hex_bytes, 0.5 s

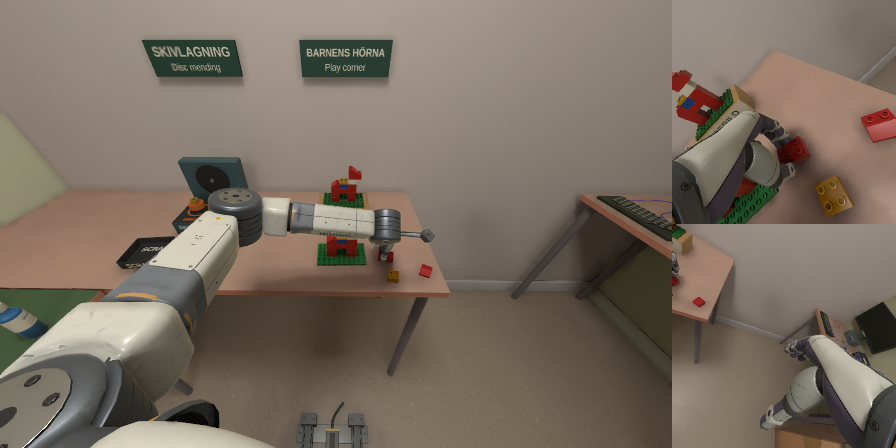R 488 231 85, 0 100 0, 40 0 92, 96, tips 15 -12 123, 21 106 124, 4 106 125, -13 107 122, -28 104 102. L 152 526 497, 0 100 0, -21 0 -98, 25, tips 16 -27 124, 24 -67 125, 6 -67 125, -10 -40 61, -21 -39 55. Base. Head 23 39. Camera 555, 0 63 78, 100 0 0

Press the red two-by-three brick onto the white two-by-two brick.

8008008008008008000008008008008008008008008008008008008008008008006C67F74267F47F36B1E3D8008008008008008008008008008037F47D07F77FD7E2800800800800800
